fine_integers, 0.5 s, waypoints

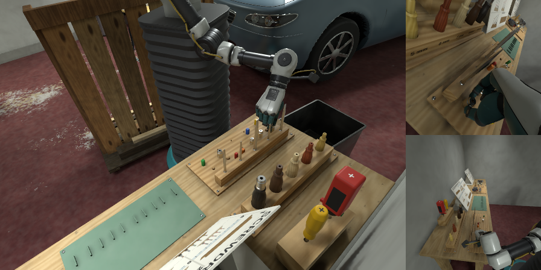R 496 -275 28, 3 0 -100, -9 -100 0, 7, tips 15 30 124, 16 60 125, 7 44 71, -10 40 63, -21 39 57. Base. Camera 654 -923 598, -43 60 -68, 85 51 -9
49566,-27484,2777,31365,-1381,495,729,1501,2982,12418,1553,6014,12537,666,4408,7092,-995,4007,6261,-2079,3930,5669,0,0,0

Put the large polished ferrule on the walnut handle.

49948,-30692,11357,31412,711,1428,0,1552,3748,12219,1649,5281,12302,672,4421,6546,-991,4062,5860,-2098,4048,5259,2,6,0
